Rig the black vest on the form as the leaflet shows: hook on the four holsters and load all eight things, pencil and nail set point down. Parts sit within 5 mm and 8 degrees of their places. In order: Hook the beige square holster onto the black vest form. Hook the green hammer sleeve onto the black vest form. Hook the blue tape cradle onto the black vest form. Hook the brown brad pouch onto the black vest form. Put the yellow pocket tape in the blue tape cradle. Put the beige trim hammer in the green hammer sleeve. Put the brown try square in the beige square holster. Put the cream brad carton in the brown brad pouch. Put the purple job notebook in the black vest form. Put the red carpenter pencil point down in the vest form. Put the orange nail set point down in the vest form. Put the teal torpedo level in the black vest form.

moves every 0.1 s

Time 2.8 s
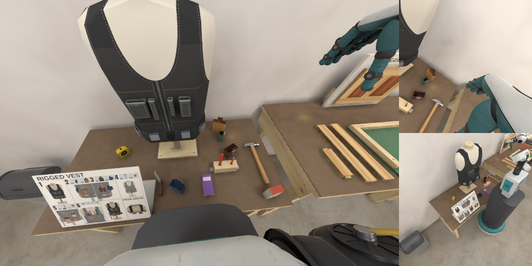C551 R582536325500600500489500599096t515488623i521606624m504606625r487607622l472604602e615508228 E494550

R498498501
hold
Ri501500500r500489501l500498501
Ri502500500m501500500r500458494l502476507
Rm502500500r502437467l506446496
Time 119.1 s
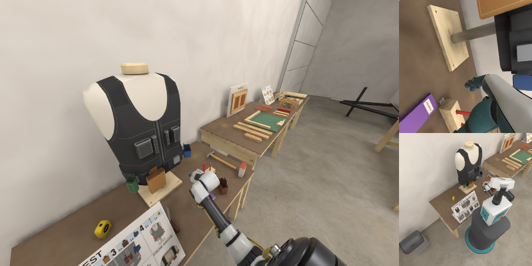C531 R503666384531582548415503552096t515488623i524605624m506606625r490540566l479539560e544638281 E465530

R515508509504518496500
R515508510504517496500
R515508510505517496500
R516508509505518495500
R516509509504518495500
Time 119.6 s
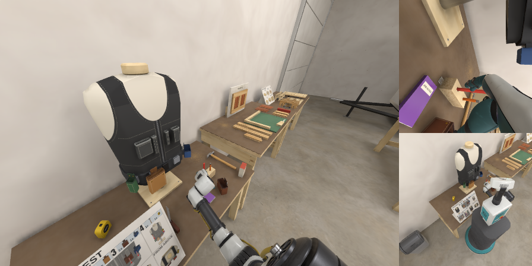C531 R512671390551576540436503576096t515488623i524605624m506606625r490540566l479539560e538638282 E465530

R516509509504517495500
R515509508505516494500
R515510508505516494500
R513509507505514495500
R511508505504512495500
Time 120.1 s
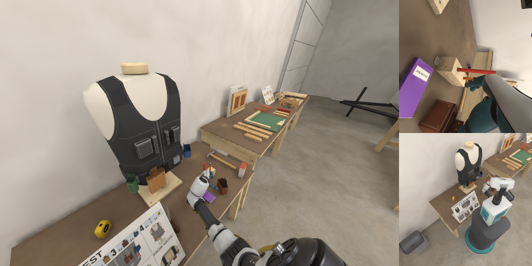C531 R521676394568568528461501592096t515488623i524605624m506606625r490540566l479539560e532636287 E465530

R509506503503509496500
R507503502502506497500
R504501500501504498500
hold
hold
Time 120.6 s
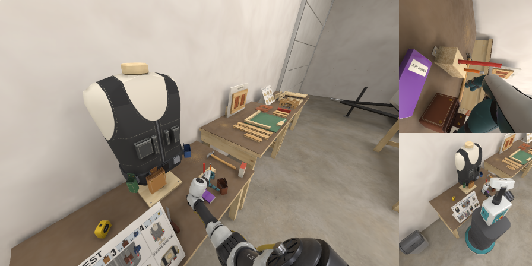C531 R525679395574564522471500596096t515488623i524605624m506606625r490540566l479539560e529635290 E465530

hold
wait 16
R509507502m500499500
R519515505
R525520506
R524519506
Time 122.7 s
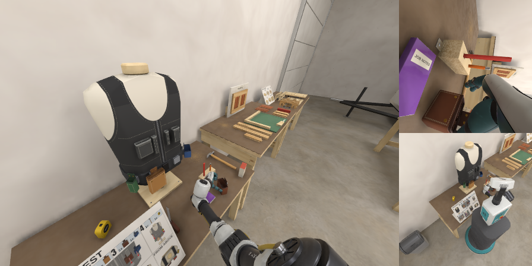C531 R531684397574564522471500596096t515488623i524605624m506606625r490540566l479539560e532634292 E465530

R519515505
R514510503
R507505501
hold
R500498499
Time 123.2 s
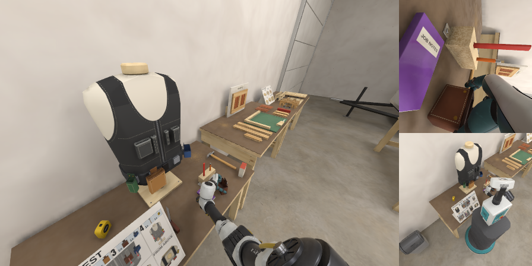C531 R537690399574564523471500596096t515488623i524605624m506606625r490540566l479539560e534633294 E465530

hold
hold
Rt500508502i500492501m500495500
hold
Ri500493501m500495500
Rt500499500i500499500m500495500
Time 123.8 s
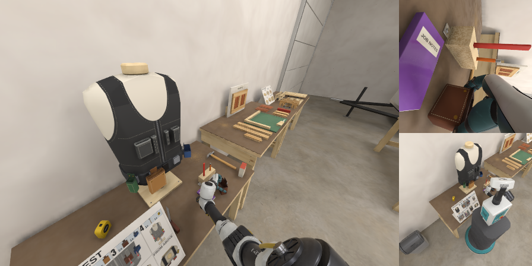C531 R537690399574564523471500596091t515494624i524599625m506600625r490540566l479539560e535633294 E465530

Rt500498500m500495500
Rm500495500
Rm500495500
Rm500495500
Ri500499500m501500500
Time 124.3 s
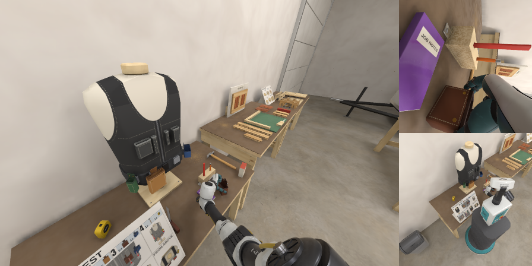C531 R537690399574564523471500596089t515491624i524598625m506594625r490540566l479539560e535633294 E465530

Rt500512503i499494501m500496500r500500499l500500499
Rt500524504i499488502m500491500r500500497l500500497
Rt501531503i499485502m500485499
R500494499t500526502m500483498r500500497l501500497
R500487499i499485501m500482498r500500497
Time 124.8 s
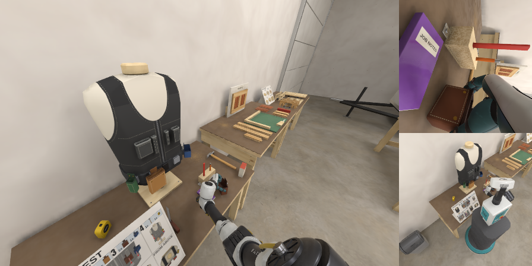C531 R537689399574564523471500596079t516501626i524595626m506595626r490540562l479539556e535633294 E465530

R499478500t500521501i499484501m500481498l501501498
R498471501500499499500r500500497l500500498
R497469503499497498500
R497471506498496497500m500483498r500501497l500500498
R497478506498497497500
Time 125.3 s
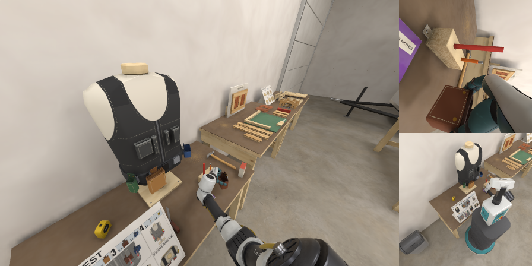C531 R536675401574562525467502594078t515500626i524593626m507593626r490540558l479540553e537634293 E465530

hold
Rt499522502r500501499l500501499
R499498499
hold
Ri499487501m499484498r499501499l500501499
hold
B503501497
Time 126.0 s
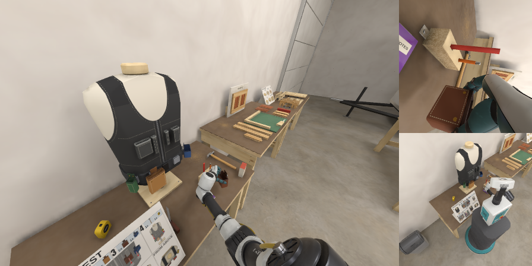C531 R536674402575562525466503594080t515498626i524594626m506594626r490542556l478542551e537633294 E465530

B511502489
B518504482
B519504481
B512503488
hold
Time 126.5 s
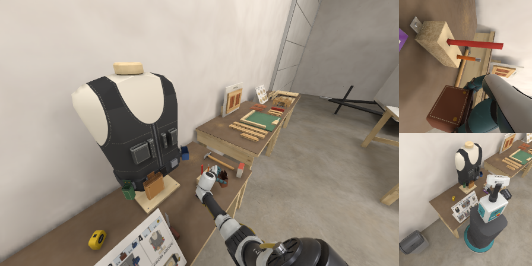C531 R537675401575562524466504594080t515499626i524594626m506594626r490542556l478542551e539633292 E465530

hold
hold
hold
hold
hold
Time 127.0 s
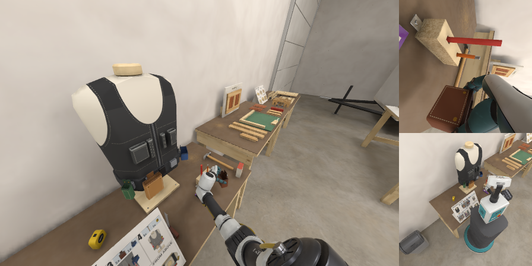C531 R536674402575562525466503594080t515499626i524594626m506594626r490542556l478542551e537633294 E465530

hold
hold
hold
R495492497500496501500
R490487495499492502500
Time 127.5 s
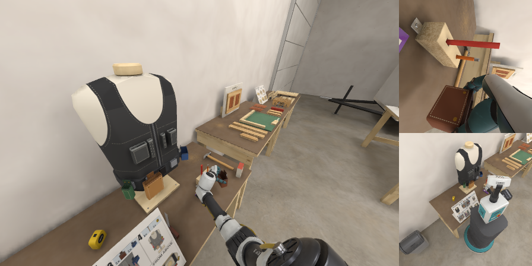C531 R534673401573563527463503593080t515499626i524594626m506594626r490542556l478542551e537633293 E465530

R484481493499487502500
R481478492498484502500t501523502i499486501r500501500
R479475491498483503500
R479474491498482503500
R480474490498481502500
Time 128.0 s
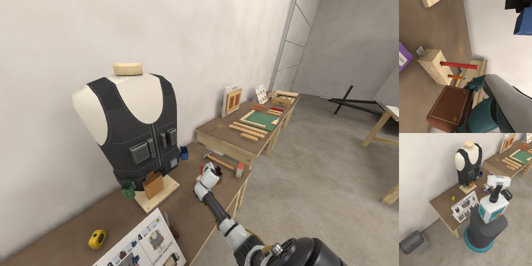C531 R524662398559567545437504577079t515499626i523594626m506594626r490543556l478542551e543636288 E465530

R480475490498481502500
R480475490499482502500
R480476490499481502500
R480476491498481501500
R481476491498481501500
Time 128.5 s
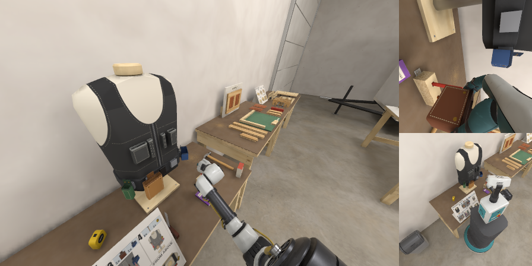C531 R513650394539569560414504551079t515499626i523594626m506594626r490543556l478542551e550635287 E465530

R481476491498481501500
R481478490498481501500
R481478491498481500500
R482477492498481500500
R482478492498481500500t499522501m500483498
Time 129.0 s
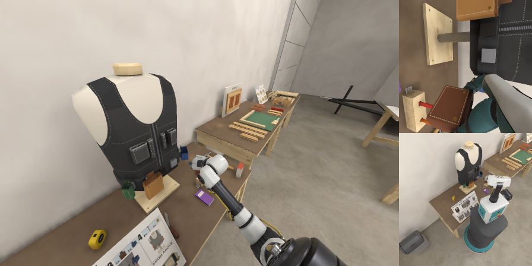C531 R502639390517571568402505519079t515499626i523594626m506594626r490543556l478542551e557631292 E465530

R482479492498481500500
R482479492498482500500
R483478492498481500500
R483479492498481500500
R483480492499481500500
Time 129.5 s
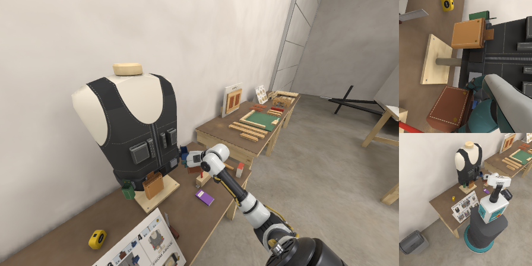C531 R492629386494573568401506485078t514500626i523593626m506593626r490543556l478542551e561625300 E465530

R483481493499481500500
R484481493499481501500
R484482494499481502500
R485483495499481502500
R485485496500481503500
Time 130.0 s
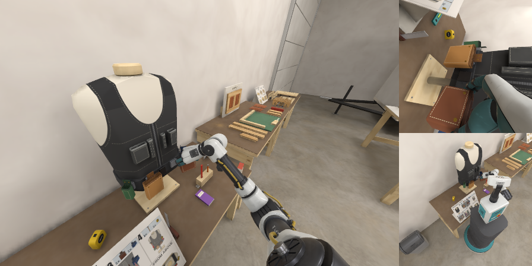C531 R483621382469573561412503452078t514500626i523593626m506593626r490543556l478542551e560618309 E465530

R485486497501481503500
R485489498502482504500
R485491500502483506500
R487494502503485506500
R489495503503487506500
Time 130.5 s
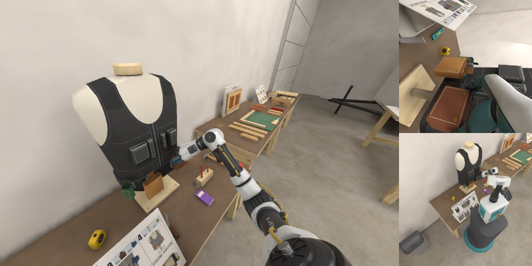C531 R475617382446567551431499428078t514500626i523593626m506593626r490543556l478542551e554614315 E465530

R491498502503490505500
R494499502503493504500t501521502
hold
hold
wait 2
R499499499
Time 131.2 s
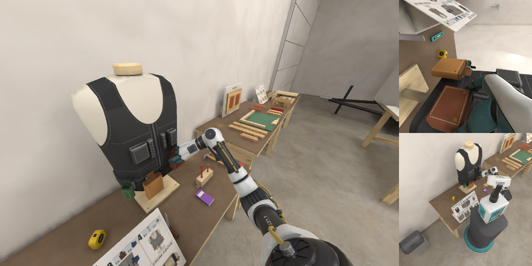C531 R473616383439563548437498422079t515499626i523593626m506593626r490543556l478542551e551613317 E465530

R497499500
R496499501
R496500500500499501500
R497501500
R498502500
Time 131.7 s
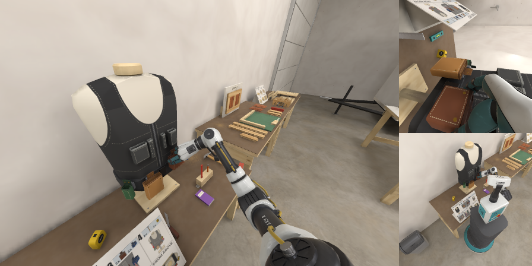C531 R472617384438563547438497422079t515499626i523593626m506593626r490543556l478542551e549613317 E465530

R499503499
R499504498
R499504498
R500504499
R500504499
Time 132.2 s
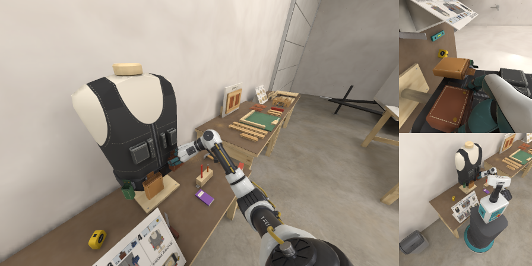C531 R471620384438563547438497422079t515499626i523593626m506593626r490543556l478542551e549614317 E465530

R500504498
R499504498
R499504498
R500504499
R500505499t500521502
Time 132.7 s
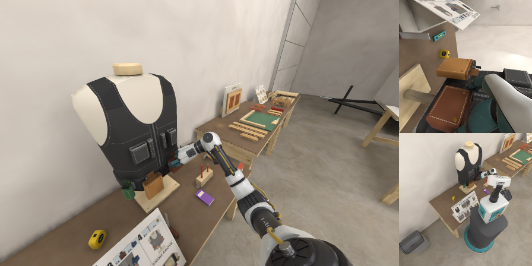C531 R471623384438563547438497422079t515499626i523593626m506593626r490543556l478542551e549615316 E465530

R500504499
R500504498
R500504498
R499504498
R499503498
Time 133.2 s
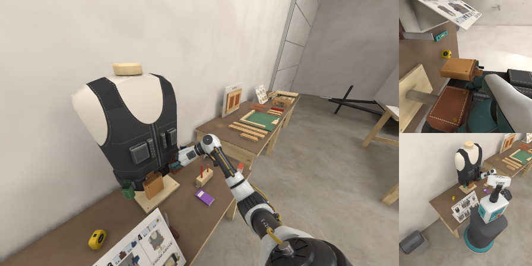C531 R471627384438563547438497422079t515499626i523593626m506593626r490543556l478542551e549616315 E465530

R500504498
R500504499
R500504499
R500504498
R500504498
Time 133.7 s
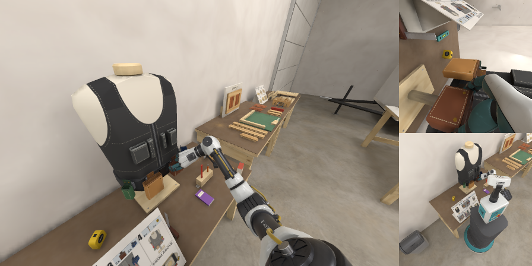C531 R471630384438563547438497422079t515499626i524593626m506593626r490543556l478542551e549617314 E465530

R499504498
hold
hold
R500498499
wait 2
Rt500511502i499492501m500491500
Rt500501500i500499500m500499500
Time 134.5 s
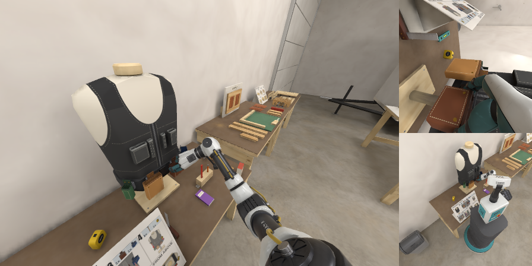C531 R472631384438563547438497422082t514496625i523594626m506594626r490543556l478542551e548618314 E465530

Rt500499500i500502500m500502500
Rt500499500i500503501m500503500
hold
hold
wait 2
Ri499497500
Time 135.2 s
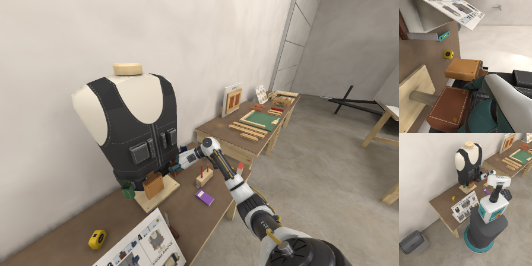C531 R471631384438563547438497422089t514494625i524599627m506597626r490543556l478542551e548618314 E465530

hold
R502497497
R505493494t501502500i500499500
R508489492
R510488491t500499500i500502500m500504500r500499501l500499501
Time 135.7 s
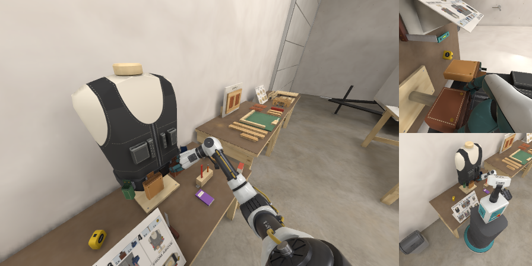C531 R473629383438563547438498422085t515496625i523596626m506597626r490543556l478542551e552617313 E465530

R511488490t499500500i500503500m500505500r500499502
R511488491500500501500t500499500i500503499r500499504l500500503
R508490492t500498499i500503499m500502499r500499504l501499503
Rt500497499l501497504
Rr500500502l501498503
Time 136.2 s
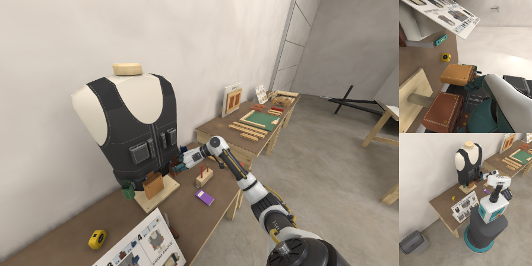C531 R478625379437562547438497422093t515493624i523601626m506602625r490541561l478539555e560615312 E465530

R499498499t500498500i500501500r500500502l501499503
Rr500500502
hold
Ri499501500m500495500r500500501
Rt501499499i497502499m499476495
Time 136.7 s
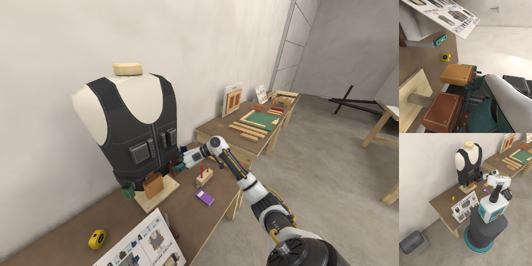C531 R478625380437562547438497422094t515491624i523603625m506598625r490541564l479538558e560615312 E465530

Rt500497499i494503499m499452477r500500501l500500501
Ri493503498m500453459r500500502
Rt500497499m500472458l500501501
Rm501490475r500499501l500501501
Rr500499501
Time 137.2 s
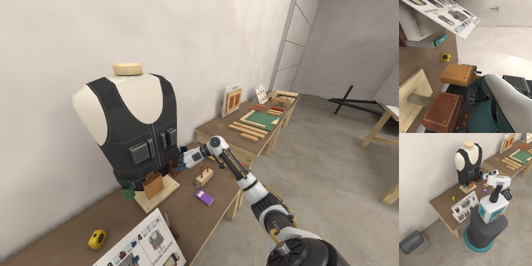C531 R478625380437562547438497422072t515488623i515605623m506544577r490540566l479539559e560615312 E465530

Rm500499497
Rm500500498
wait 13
R501498489497500499500
R502497478495500498500
R504496467492501496500
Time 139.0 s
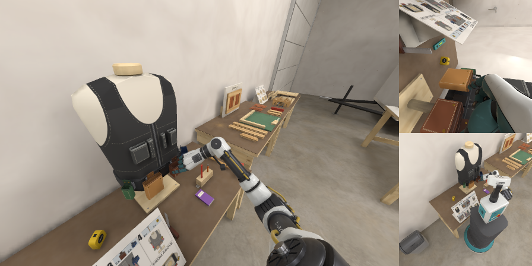C531 R479625374439566544438494422072t515488623i515605623m506544574r490540566l479539560e563614311 E465530

R504495461491501495500
R504495458490501495500
R504496461490501496500
R503497466491501496500
R502497473493500496500
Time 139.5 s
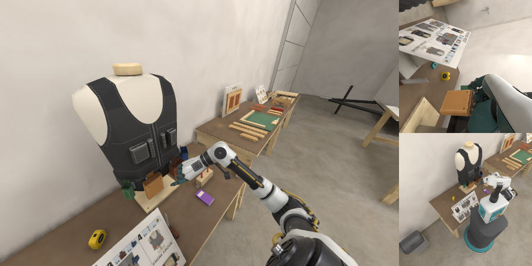C531 R481624354446577534435487425072t515488623i515605623m506544574r490540566l479539560e575611307 E465530

R500498484496500498500
hold
hold
R499498500
hold
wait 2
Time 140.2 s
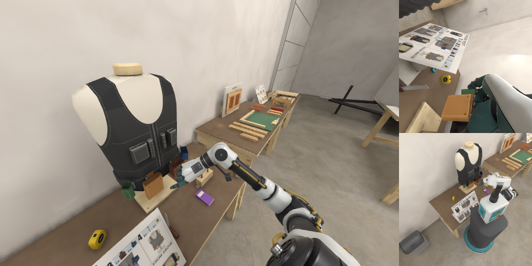C531 R482623352447578532435486426072t515488623i515605623m506544574r490540566l479539560e578610306 E465530

B499501505
B498504515
B496507526
B494509537
B492511547
